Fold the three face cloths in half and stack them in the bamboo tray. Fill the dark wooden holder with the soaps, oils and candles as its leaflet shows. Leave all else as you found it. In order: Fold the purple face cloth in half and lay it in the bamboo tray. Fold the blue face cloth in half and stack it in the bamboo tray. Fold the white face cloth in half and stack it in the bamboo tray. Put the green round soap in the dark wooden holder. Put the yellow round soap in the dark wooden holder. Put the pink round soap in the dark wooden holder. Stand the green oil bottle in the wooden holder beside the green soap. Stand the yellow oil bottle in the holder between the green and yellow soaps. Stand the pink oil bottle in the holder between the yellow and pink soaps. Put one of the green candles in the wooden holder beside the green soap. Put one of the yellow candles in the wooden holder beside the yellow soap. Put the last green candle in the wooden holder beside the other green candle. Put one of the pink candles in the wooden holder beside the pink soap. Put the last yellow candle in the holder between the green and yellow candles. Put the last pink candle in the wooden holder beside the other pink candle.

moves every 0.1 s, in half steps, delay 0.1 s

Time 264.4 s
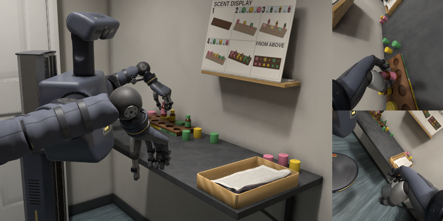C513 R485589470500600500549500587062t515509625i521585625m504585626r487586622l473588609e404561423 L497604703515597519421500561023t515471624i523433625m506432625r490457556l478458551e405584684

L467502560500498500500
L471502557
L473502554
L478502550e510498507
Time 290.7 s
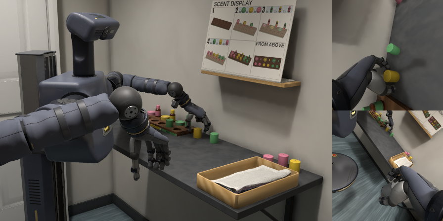C513 R485589470500600500549500587062t515509625i521585625m504585626r487586622l473588609e404561423 L539623670506597523403500525055t515488624i524418625m506418625r490460566l479461559e439569696

Lt501493500i500503500m500503500r500500499l500500499
Lt500498500i500501500m500501500r499500500l500500501
Lt500493499i500504500m500504499r500500499l500500499
Lt499500500i500502500m500503500r500500501l500500501
Lt500496500i500502500m500503500r500500499l500500499
Lt500499500i500503500m500502500r500500501l500500501
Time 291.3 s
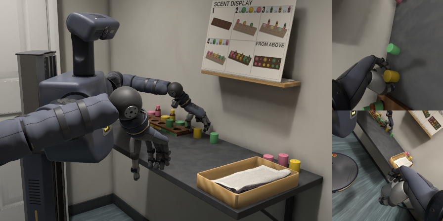C513 R485589470500600500549500587062t515509625i521585625m504585626r487586622l473588609e404561423 L539623670506597523403500525046t515483624i524422625m506422625r490460566l479461559e439569696

Li500501500m500501500
Lt501493499i500504499m500504499r500500499l500500499
Lt500500501i500501500m500501500r499500500l501500500
Lt500495500i500503500m500503500r500500499l500500499
Lt500502501i500501501m500501501r500500501l500500501
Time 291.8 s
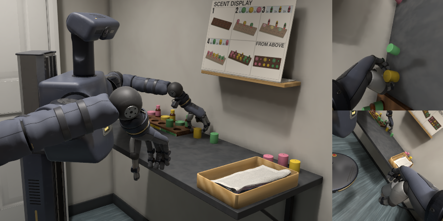C513 R485589470500600500549500587062t515509625i521585625m504585626r487586622l473588609e404561423 L539623670506597523403500525037t515478624i524426625m506425625r490460566l479461559e439569696

Lt500497499i500501500m500502500r501500500l500499500
Lt499500500i500502500m500503500l500500501
Lt500496500m500502500
Lt500492499i500504500m500504499r499500498l500500498
Lt501486497i499506499m500506498r499500497l501500497
Lt501489497m500505498
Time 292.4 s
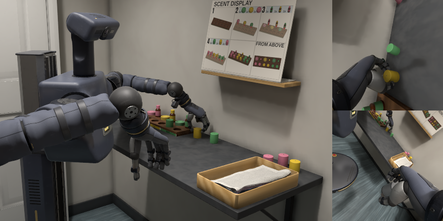C513 R485589470500600500549500587062t515509625i521585625m504585626r487586622l473588609e404561423 L539622670506597523403500525033t515476624i524428625m506428625r490460565l478461559e439569696

Lt501489497m500506498r500500497l501499497
Lr500500497
Ll500500498
Lr500500497l500500498
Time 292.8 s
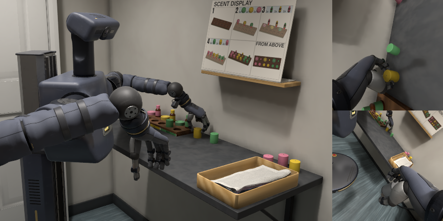C513 R485589470500600500549500587062t515509625i521585625m504585626r487586622l473588609e404561423 L539623670506597523403500525032t515475624i523428625m506428625r490460562l479460556e439569696

Ll500500498
hold
Lr500499498l500499498
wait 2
L498492499r500499499l500499499
L498484499
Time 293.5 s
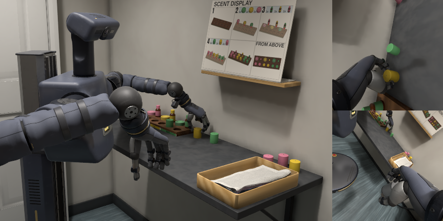C513 R485589470500600500549500587062t515509625i521585625m504585626r487586622l473588609e404561423 L539622670506597523403500525032t515475624i523428625m506428625r490459557l478459552e439569696

L497478498
L495472497t500489498r499499499
L496470495
L496470495
